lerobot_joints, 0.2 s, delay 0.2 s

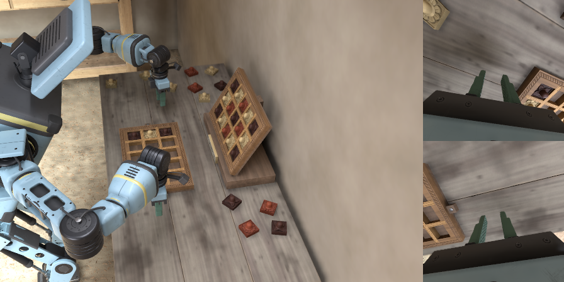R joints 121 61 -89 114 -90 91 53, 468 -305 82, 0 -1 -100, 0 -100 1, 30. L joints 114 48 -82 92 -94 93 -125, 560 286 65, 0 0 -100, 19 -98 0, 35. Torso joints 353. Base. Camera 385 -1309 1238, 18 73 -66, 98 -22 3
{"right_j1.pos": 120.8, "right_j2.pos": 61.4, "right_j3.pos": -88.9, "right_j4.pos": 114.1, "right_j5.pos": -89.7, "right_j6.pos": 91.4, "right_j7.pos": 52.6, "right_grip.pos": 27, "left_j1.pos": 114.0, "left_j2.pos": 47.7, "left_j3.pos": -81.9, "left_j4.pos": 92.2, "left_j5.pos": -94.3, "left_j6.pos": 92.9, "left_j7.pos": -125.2, "left_grip.pos": 32, "t1.pos": 352.9, "forward.pos": 0.0, "left.pos": 0.0, "turn_left.pos": 0.0}

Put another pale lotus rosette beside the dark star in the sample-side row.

{"right_j1.pos": 120.8, "right_j2.pos": 61.4, "right_j3.pos": -88.9, "right_j4.pos": 114.0, "right_j5.pos": -89.7, "right_j6.pos": 91.4, "right_j7.pos": 52.6, "right_grip.pos": 27, "left_j1.pos": 114.1, "left_j2.pos": 49.8, "left_j3.pos": -80.9, "left_j4.pos": 76.1, "left_j5.pos": -95.1, "left_j6.pos": 92.9, "left_j7.pos": -136.9, "left_grip.pos": 32, "t1.pos": 352.9, "forward.pos": 0.0, "left.pos": 0.0, "turn_left.pos": 0.0}
